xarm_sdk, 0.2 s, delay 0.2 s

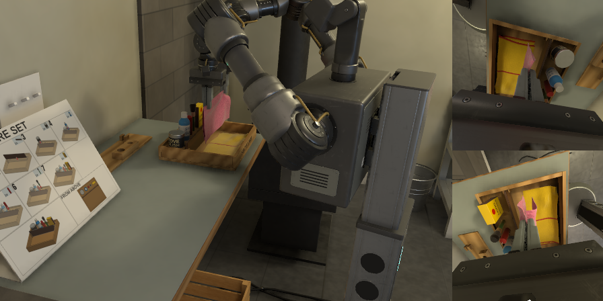R 535 -256 196, 0 0 -100, -97 -22 0, 2. L 495 -71 194, 0 0 -100, 98 22 0, 2. Base. Camera -208 1120 638, 43 -81 -40, -88 -48 3
right.set_servo_cartesian([535.1, -256.1, 196.3, -179.9, -0.1, -77.1])
right.set_gripper_position(19)
left.set_servo_cartesian([494.7, -70.6, 194.3, -179.9, -0.3, 102.8])
left.set_gripper_position(18)
base.move(0.0, 0.0, 0.0)

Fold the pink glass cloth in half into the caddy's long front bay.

right.set_servo_cartesian([540.2, -255.3, 191.1, -179.9, -0.2, -77.1])
right.set_gripper_position(0)
left.set_servo_cartesian([499.7, -68.8, 189.2, -179.9, -0.3, 102.8])
left.set_gripper_position(0)
